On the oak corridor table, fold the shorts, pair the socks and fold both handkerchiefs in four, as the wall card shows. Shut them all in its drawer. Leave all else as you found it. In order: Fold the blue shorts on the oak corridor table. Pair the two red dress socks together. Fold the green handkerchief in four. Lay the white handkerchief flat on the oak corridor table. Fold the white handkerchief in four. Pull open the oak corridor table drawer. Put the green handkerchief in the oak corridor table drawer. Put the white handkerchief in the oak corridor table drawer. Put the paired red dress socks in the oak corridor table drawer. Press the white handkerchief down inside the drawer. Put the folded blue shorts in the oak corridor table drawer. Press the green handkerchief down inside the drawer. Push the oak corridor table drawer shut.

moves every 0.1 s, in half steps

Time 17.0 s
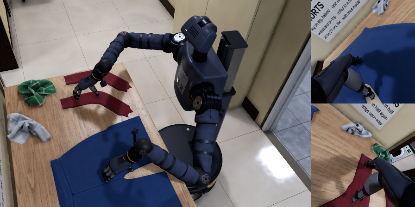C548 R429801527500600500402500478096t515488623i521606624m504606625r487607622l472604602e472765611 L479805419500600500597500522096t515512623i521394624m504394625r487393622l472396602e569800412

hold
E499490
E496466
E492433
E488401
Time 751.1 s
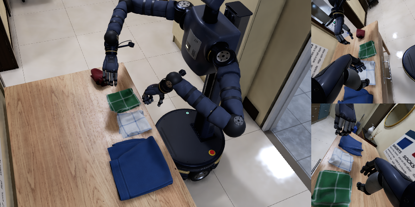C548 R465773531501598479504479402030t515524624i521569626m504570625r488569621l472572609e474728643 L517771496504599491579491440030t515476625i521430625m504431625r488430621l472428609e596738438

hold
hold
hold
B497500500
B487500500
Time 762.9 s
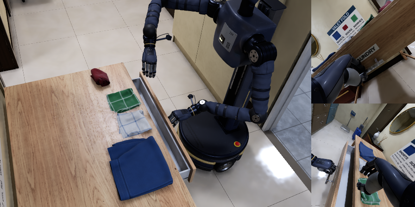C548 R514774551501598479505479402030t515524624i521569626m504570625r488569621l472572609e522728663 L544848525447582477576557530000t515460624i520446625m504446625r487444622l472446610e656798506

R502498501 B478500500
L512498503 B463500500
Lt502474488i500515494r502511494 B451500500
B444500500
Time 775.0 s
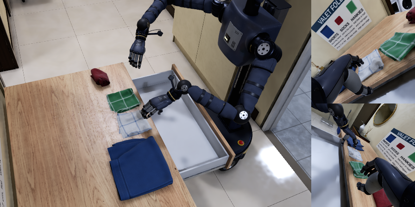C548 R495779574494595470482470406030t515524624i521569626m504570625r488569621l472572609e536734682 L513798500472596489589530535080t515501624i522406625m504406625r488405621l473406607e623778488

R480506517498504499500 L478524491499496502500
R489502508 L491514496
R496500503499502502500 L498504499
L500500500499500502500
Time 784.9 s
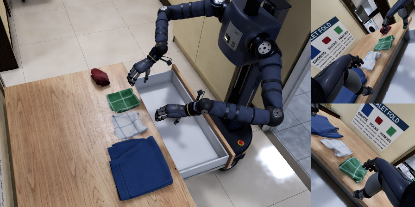C548 R496792550476595481424469443080t515499624i521594626m504594625r488595621l473596607e531748656 L533784480470595506593530479080t515501624i521406625m504406626r488405621l473406607e648752465

R498536445499532502500 L517478451499534493500
R496534449502530501500 L514478453498532495500
R496532454502526501500e512518421 L510480461500526496500
R497524465500520500500 L508486470500520496500
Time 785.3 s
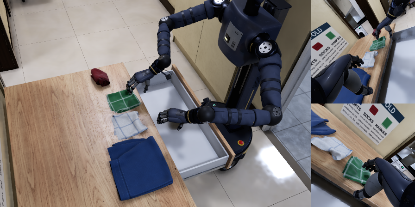C548 R495799539472595487414469460080t515499624i521594626m504594625r488595621l473595607e533754639 L536780471476596511588527460080t515501624i521406625m504406626r488405621l473406607e645750465

R498516477500514500500 L506490478499514497500
R499508488 L504496491
L501498498500502500500
hold
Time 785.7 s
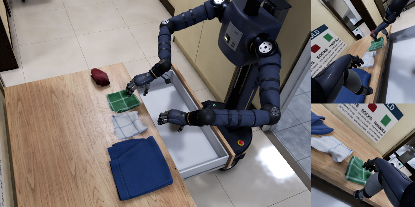C548 R495801537472595488412469463080t515499624i521594626m504594625r488595621l473595607e535755633 L537779469477597512586526455080t515501624i521406625m504406626r488405621l473406607e644750465

hold
R500506500499500502500
R500512500
R500518500
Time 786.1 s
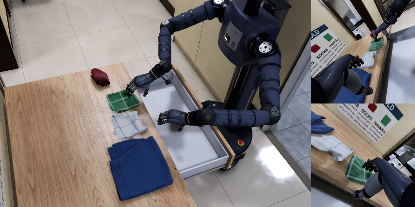C548 R495803537471595488412469464080t515499624i521594626m504594625r488595621l473595607e535756633 L537779469477597512586526456080t515501624i521406625m504406626r488405621l473406607e643750465

R498522499
R500524500
R500522500499500502500
R500522500
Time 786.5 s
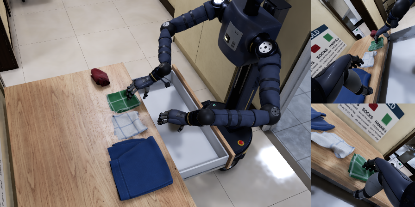C548 R495808537470595488413468464080t515499624i521594626m504594625r488595621l473595607e536759633 L537779469477597512586526456080t515501624i521406625m504406626r488405621l473406607e643750465

R500522500
R500520500
R499518502
R499514502
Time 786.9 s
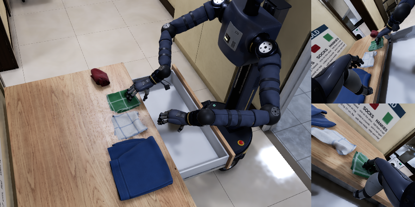C548 R494812537470595488413468464080t515499624i521594626m504595625r488595621l473595607e537761632 L537779469477597512586526456080t515501624i521406625m504406626r488405621l473406607e643750465

R500510500499500502500
hold
L500500500
hold
hold
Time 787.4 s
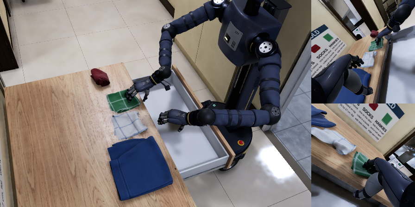C548 R494812537469594487413466464080t515499624i521594625m504595625r488595621l473595607e538762632 L537779469477597512586526456080t515501624i521406625m504406626r488405621l473406607e644750465

R503506504500500500500m501499500e497496501
R509508504498500504500
R513510506496500507500i500499500
R516512508495500511500m500497500
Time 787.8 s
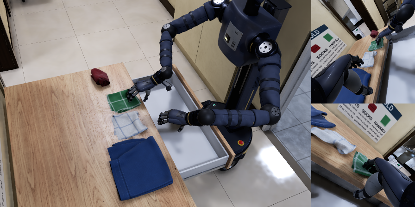C548 R496813537465593485414463465082t515499624i521596625m504596625r488595621l473595607e538762633 L537779469477597512586526456080t515501624i521406625m504406626r488405621l473406607e644750465

R520512510496500513500i500498500
R520512510495500515500m500496501
R520512510493500514500i500497500
R518512509494500513500
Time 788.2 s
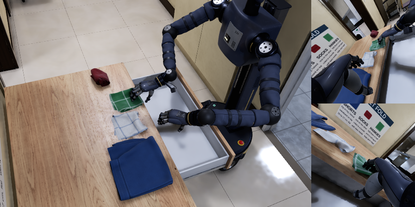C548 R499814539455587481419451467081t515499624i521595625m504596625r488595621l473595607e540766636 L537779469477597512586526456080t515501624i521406625m504406626r488405621l473406607e644750465

R516510508495500511500
R513510506496500507500m499496500
R507506504498500504500
Rm500495500
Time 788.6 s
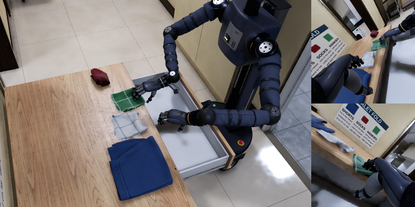C548 R501815540450584478423445468080t515499624i521594625m504595625r488595621l473595607e541769637 L537779469477597512586526456080t515501624i521406625m504406626r488405621l473406607e644750465

Ri500498501
hold
hold
R505506503501500503500
R509508504499500506500m500496500
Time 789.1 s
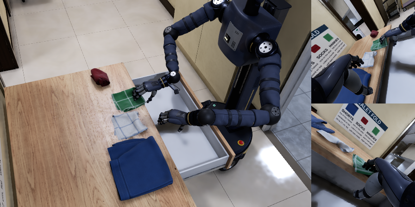C548 R502815540448582478424443468080t515499624i521594626m504594625r488595621l473595607e541769637 L537779469477597512586526456080t515501624i521406625m504406626r488405621l473406607e644750465

R513510506496500507500
R516512508496500509500i500499500e505508503
R520512510497500512500
R520512510496500513500
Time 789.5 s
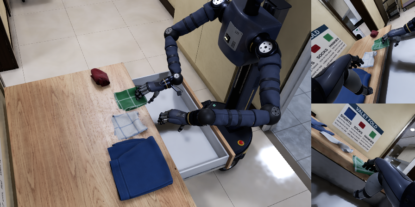C548 R505816541441577476429436470080t515499624i521595625m504594625r488595621l473595607e543771638 L537779469477597512586526456080t515501624i521406625m504406626r488405621l473406607e644749465

R518512509494500513500
R518512509494500513500
R516510508495500511500
R513508506496500507500i500498500
